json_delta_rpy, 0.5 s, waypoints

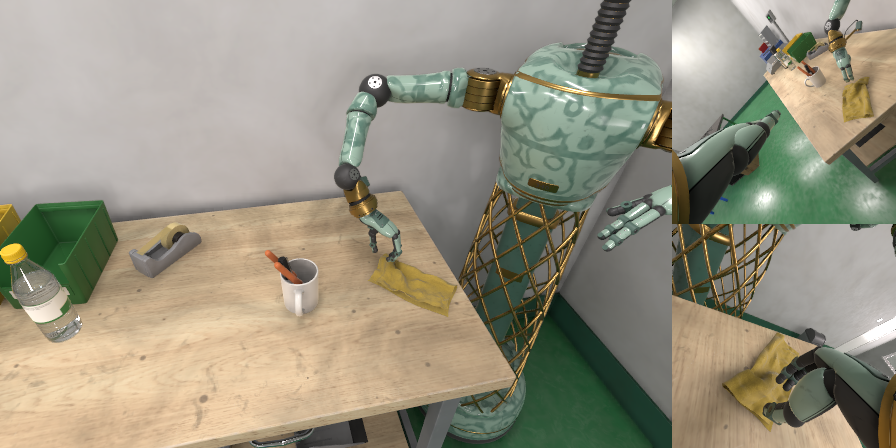R 335 -260 884, 1 0 -100, 0 100 0, 27, tips 13 19 105, 18 59 105, 3 59 105. L 332 161 1118, 0 0 -100, -77 64 0, 25, tips 47 -87 63, 22 -121 81, 3 -128 85. Camera 963 15 1495, -66 -43 -62, -55 84 1

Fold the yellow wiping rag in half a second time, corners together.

{"right": {"position": {"x": 0.0, "y": 0.4, "z": -52.1}, "rotation": {"roll": 0.1, "pitch": 0.2, "yaw": 0.0}, "grip": 0.33, "thumb": {"thumb_x": -0.1, "thumb_y": 0.1, "thumb_z": 0.0}, "index": {"index_x": 0.0, "index_y": 0.6, "index_z": 0.3}}, "left": {"position": {"x": 0.4, "y": 0.1, "z": -0.2}, "thumb": {"thumb_x": 0.0, "thumb_y": 0.0, "thumb_z": 0.1}, "index": {"index_x": -0.1, "index_y": -0.2, "index_z": 0.0}, "middle": {"middle_x": 0.0, "middle_y": 0.0, "middle_z": -0.1}}}
